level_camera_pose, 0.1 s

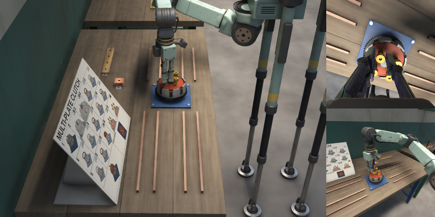R 1 937 1454, 0 100 0, -36 0 93, 21. Base. Camera 1052, -1 60 80, 100 1 0
R500734613500600500464500593021 B500500500

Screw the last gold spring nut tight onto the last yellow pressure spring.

R500735613500600500454500589008
